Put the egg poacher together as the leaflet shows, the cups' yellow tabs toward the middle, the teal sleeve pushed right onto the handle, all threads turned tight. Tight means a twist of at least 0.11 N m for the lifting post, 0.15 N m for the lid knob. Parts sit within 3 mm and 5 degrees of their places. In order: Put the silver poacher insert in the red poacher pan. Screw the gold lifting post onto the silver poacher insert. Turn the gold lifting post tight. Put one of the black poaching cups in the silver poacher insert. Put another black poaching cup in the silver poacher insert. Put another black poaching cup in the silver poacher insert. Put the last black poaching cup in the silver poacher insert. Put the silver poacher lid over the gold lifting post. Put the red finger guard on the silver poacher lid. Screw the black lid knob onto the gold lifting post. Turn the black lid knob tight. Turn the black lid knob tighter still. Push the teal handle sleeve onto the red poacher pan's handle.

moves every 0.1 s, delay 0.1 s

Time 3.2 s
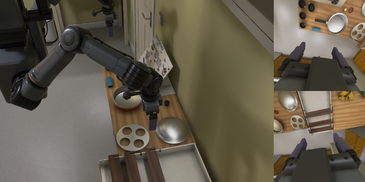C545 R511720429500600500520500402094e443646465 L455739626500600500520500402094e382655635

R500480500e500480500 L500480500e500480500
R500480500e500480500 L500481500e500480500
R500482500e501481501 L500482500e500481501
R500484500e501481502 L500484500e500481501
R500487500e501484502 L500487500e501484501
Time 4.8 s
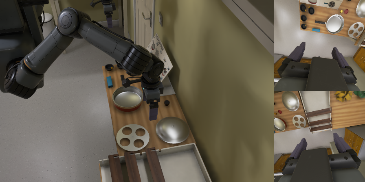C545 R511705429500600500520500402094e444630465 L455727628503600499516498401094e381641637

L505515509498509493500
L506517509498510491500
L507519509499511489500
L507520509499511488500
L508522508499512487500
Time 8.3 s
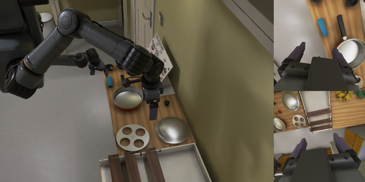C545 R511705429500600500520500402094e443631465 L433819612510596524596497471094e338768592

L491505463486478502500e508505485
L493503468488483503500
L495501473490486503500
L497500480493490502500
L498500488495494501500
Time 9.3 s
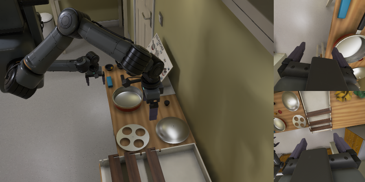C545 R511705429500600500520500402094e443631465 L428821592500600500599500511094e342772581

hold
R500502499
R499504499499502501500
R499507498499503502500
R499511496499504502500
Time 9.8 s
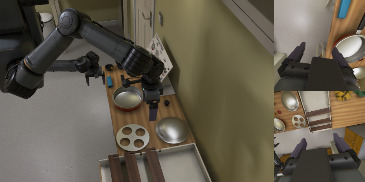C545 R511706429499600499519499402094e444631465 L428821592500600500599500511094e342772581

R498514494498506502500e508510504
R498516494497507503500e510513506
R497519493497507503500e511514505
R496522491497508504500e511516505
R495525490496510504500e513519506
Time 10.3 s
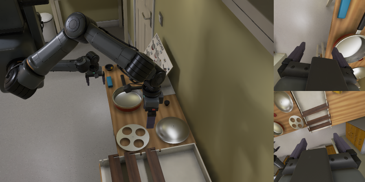C545 R509715425493600496507496400094e448636467 L428821592500600500599500511094e342771581

R495527490495511504500e513521507
R493529489494512505500e513523507
R491531487493513505500e513526507
R490533486492513505500e513529508
R488534485491514505500e513532508
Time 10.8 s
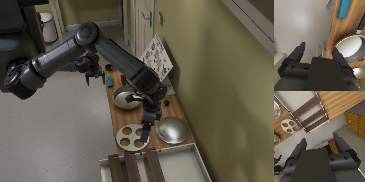C545 R505731419483598488485485402094e456649470 L428821592500600500599500511094e342771581

R486535484491514505500e512534508
R484535483490514505500e511536508
R483536483489514504500e510540508
R481536483487515504500e508541507
R478536482486515504500e505543509
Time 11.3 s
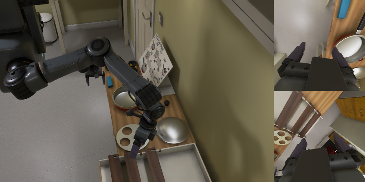C545 R497751410469592476462465415094e462668474 L428821592500600500599500511094e342771581

R477535481486514503500e504545509
R475535482486513503500e502547507
R474534482484513503500e498548506
R472534482483512502500e495551507
R471533482483511501500e492549506
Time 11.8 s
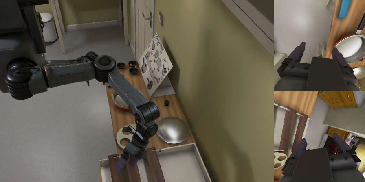C545 R483770400455580461445441441094e464693478 L428821592500600500599500511094e342772581

R470532482483510501500e488551504
R469530483483509501500e485550503
R468530484483509500500e481549502
R470531484483508496500e478548502
R476534484484508490500e474547500
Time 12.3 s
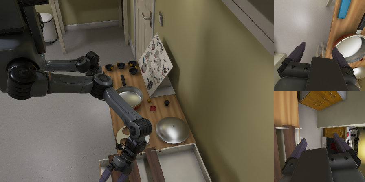C545 R466787391445565447438426474094e456720480 L428821592500600500599500511094e342772581

R485537483487510482500e473545495
R495539484491510476500e474541491
R502537487495510473500e474537490
R506535492499509473500e473533489
R508533496501509474500e472530489
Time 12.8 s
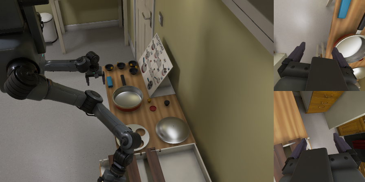C545 R461807383461573444411454501094e442744477 L428821592500600500599500511094e342772581

R508530500503509475500e471528489
R508525502505509476500e469528488
R511516503504509477500e467527487
R515504502502507478500e463526486
R519495502501502480500e461523485 L500500500
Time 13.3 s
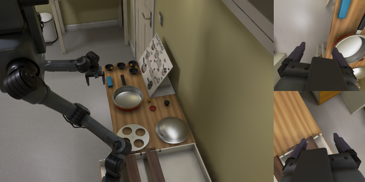C545 R466820383489587452401496516094e426760470 L428821592500600500599500511094e342772581

R518493503500495483500e459521486
R515496507501488488500e457518488
R509501512503484492500e457515489
R504504517504482495500e456511490
R499507523505481499500e457509491
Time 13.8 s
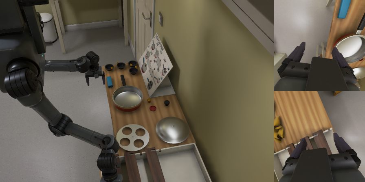C545 R473819388517588456402520500094e403770463 L428821592500600500599500511094e342772581

R494508528506481501500e459506492
R489508531507482503500e461504493
R484508533508483504500e463501493
R481508533508484506500e465499493
R478508532507485507500e468498494
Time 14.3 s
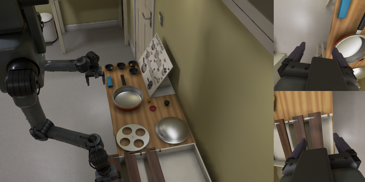C545 R468824405524594475406517470094e381773458 L428821592500600500599500511094e342772581

R476507531507487507500e470497496
R474506530506488508500e473496496
R473505527506489508500e476495496
R474504524505490508500
R474503521505492508500
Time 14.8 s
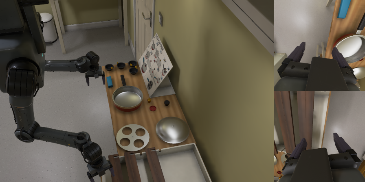C545 R453828421514599491413508451094e364771455 L428821592500600500599500511094e342771581

R477502518504493507500
R479502516503494506500
R482501513503495505500e487496502
R486500509503496504500e490496504
R489501507502497503500e493497501
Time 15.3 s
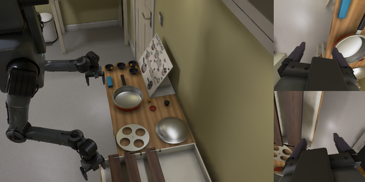C545 R442828430503600499419501441094e355769453 L428821592500600500599500511094e342772581

R494500504501499502500e496498500
R497500502
hold
hold
hold
B502502500
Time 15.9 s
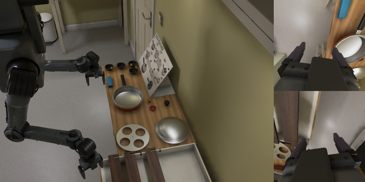C545 R439829432500600500420500440094e353768453 L428821592500600500599500511094e342771581

B508507500
R501500501 B516515500
B524522501
B530528501
B536534500
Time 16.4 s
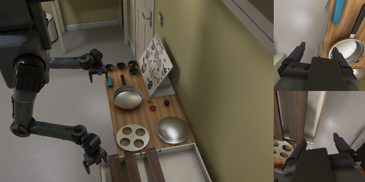C545 R446829441500600500420500440094e358768460 L434821601500600500599500511094e347771588

B541539500
B545542501
B548544501
B549545501
B548545501
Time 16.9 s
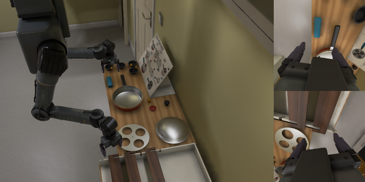C545 R465829468500600500420500440094e377768486 L453821628500600500599500511094e365771614

B546543501
B544541501
B540537501
B535532500
B529527500
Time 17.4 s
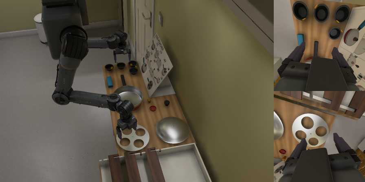C545 R484829495500600500421500439094e396768514 L472821655500600500599500511094e384771641

B522521500
B515514501
B507506500
hold
hold
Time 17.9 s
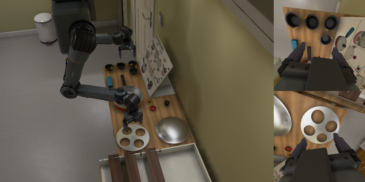C545 R491829505500600500421500439094e405768526 L479821665500600500599500511094e393771654

hold
hold
hold
R505492505500493500486 L506507501500506500460
R511485511500484500500 L512516503500514500460
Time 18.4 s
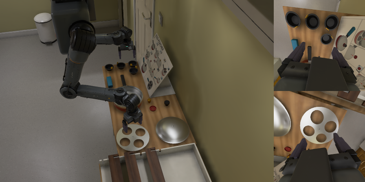C545 R491828505500600500421500438094e405768526 L479821665500600500599500510094e393771653

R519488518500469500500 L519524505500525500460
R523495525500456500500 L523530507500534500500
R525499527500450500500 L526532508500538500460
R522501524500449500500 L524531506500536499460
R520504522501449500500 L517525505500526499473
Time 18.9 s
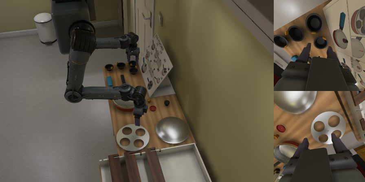C545 R502824516500600500483500402080e411770520 L490836668499600500590500455054e404773643

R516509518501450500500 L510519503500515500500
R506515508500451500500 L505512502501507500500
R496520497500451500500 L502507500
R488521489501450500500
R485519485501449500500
